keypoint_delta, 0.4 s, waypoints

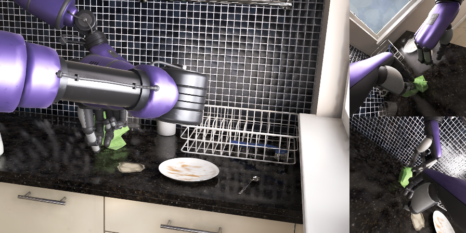R -239 548 1562, 6 98 17, 31 -18 93, 23, tips 26 57 218, 41 106 219, 11 106 219, -17 71 115, -37 69 105. L -222 474 1744, -7 100 3, -91 -7 42, 0, tips 26 -64 218, 42 -89 220, 12 -91 220, -18 -75 98, -39 -74 89. Camera 614, 1 27 96, 100 -4 0

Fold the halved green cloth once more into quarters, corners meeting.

R501500500497500496500499504t500500500i500501500m500501500r500500500l500500500 L489497488518498529517498527t503473491i496511495m499512494r500500500l501500500
